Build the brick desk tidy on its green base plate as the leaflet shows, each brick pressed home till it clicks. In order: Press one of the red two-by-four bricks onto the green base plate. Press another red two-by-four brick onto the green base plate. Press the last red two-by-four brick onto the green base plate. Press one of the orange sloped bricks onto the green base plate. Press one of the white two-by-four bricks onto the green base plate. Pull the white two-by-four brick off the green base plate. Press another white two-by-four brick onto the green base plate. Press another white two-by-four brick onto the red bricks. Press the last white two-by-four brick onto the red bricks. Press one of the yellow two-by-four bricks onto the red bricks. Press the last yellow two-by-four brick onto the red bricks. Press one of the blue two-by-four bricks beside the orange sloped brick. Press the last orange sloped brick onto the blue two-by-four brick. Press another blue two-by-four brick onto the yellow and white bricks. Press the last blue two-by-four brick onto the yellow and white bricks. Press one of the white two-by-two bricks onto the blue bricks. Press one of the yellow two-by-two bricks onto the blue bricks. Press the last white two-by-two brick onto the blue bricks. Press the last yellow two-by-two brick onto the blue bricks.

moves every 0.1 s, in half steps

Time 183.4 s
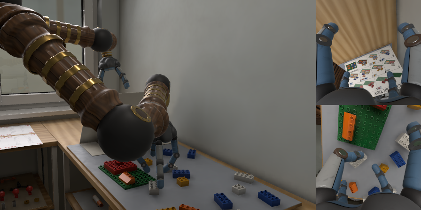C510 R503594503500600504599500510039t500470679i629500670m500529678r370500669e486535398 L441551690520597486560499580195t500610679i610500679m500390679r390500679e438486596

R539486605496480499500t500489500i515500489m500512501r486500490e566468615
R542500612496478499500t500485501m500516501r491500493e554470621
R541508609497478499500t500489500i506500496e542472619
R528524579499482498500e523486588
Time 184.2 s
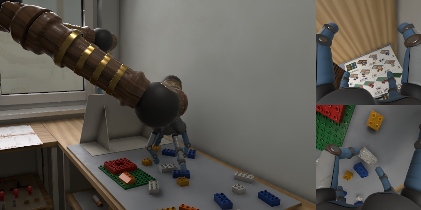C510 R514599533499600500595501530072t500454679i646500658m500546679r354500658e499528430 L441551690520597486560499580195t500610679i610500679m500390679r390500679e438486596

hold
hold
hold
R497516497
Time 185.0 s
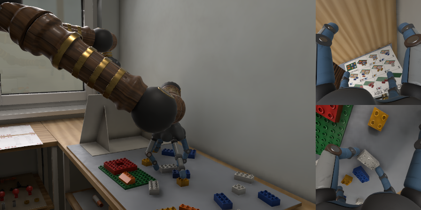C510 R514605532500600500595500530069t500455679i646500658m500544679r354500658e497531429 L441551690520597485560500580195t500610679i610500679m500390679r390500679e438486596

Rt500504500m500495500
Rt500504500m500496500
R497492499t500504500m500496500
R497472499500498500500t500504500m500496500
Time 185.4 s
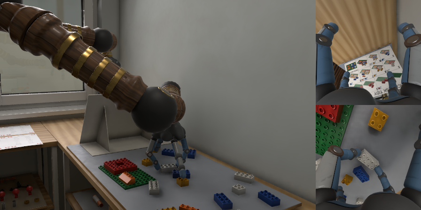C510 R514604532500600500595500531061t500460679i646500658m500540679r354500658e498531429 L441551690520597485560500580195t500610679i610500679m500390679r390500679e438486596

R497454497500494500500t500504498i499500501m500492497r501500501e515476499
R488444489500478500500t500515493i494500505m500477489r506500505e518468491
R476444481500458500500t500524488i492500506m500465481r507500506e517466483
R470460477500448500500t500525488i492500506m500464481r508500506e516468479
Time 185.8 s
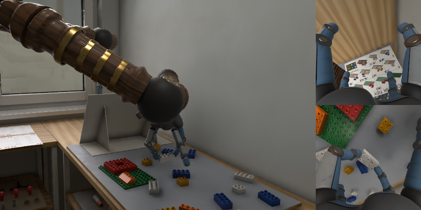C510 R510592530501600500586499551032t500472673i639500663m500524672r360500662e501524426 L441551690520597485560500580195t500610679i610500679m500390679r390500679e438486596

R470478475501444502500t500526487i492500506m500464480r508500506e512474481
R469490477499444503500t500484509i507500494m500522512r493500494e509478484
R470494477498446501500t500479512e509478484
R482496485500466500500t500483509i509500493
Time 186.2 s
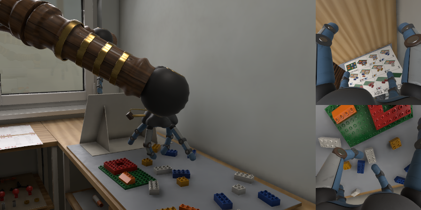C510 R504590525501600500558499581045t500466678i643500659m500530677r356500659e503519421 L441551690520597485560500580195t500610679i610500679m500390679r390500679e438486596

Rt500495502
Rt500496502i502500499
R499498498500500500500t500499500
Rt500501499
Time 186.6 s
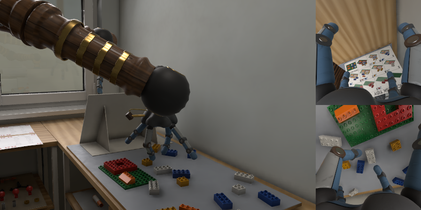C510 R504590525501600500557499582054t500463680i647500657m500536678r354500658e503518420 L441551690520597485560500580195t500610679i610500679m500390679r390500679e438486596

R500482500500506500500t500496499m500505501
R501458502500514500500t500498499m500502500
R506464504500530500500t500494500m500506500
R512490509500546500500t500494500m500507500
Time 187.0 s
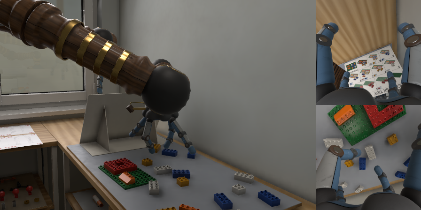C510 R506584526501600500570499571062t500458679i646500657m500540679r354500657e504518421 L441551690520597485560499580195t500610679i610500679m500390679r390500679e438486596

R514522510500556500500e488528519
R514546510500558500500e483536519
R509560507500544500500e480540516
R506564504500524500500e481536511
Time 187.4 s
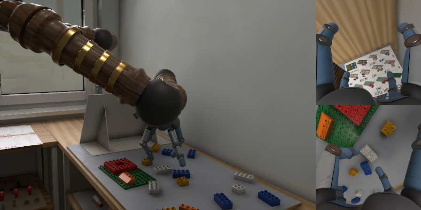C510 R508595528500600500591500541071t500455679i646500657m500545679r354500657e500525424 L441551690520597485560500580195t500610679i610500679m500390679r390500679e438486596

R502544499500510500500e487522507
R497518499
hold
hold
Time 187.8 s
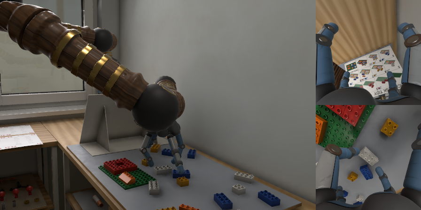C510 R508599528500600500592501539071t500455679i646500657m500546679r354500657e498528424 L441551690520597485560499580195t500610679i610500679m500390679r390500679e438486596

R499514498
R497528499502500499500
R497526499
R499516498t500503500m500497500
